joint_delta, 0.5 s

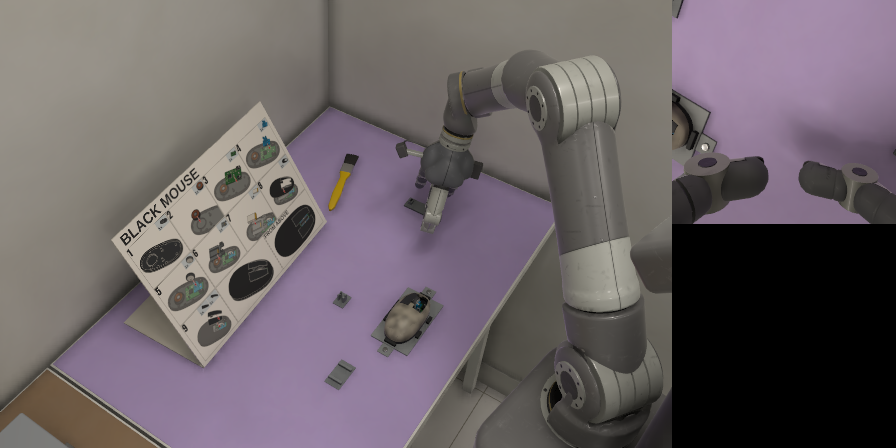R joints 25 30 -7 102 2 71 -6, 526 -188 80, -2 32 -95, 53 -80 -28, 19, tips 0 -22 158, 30 124 157, 0 20 160, -30 123 159. Torso joints 676. Base. Camera -78 694 1220, 47 -48 -74, -72 -70 0

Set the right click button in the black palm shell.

R629560603419496492089499t500500500i500499500m500500500r500502498 B500500500
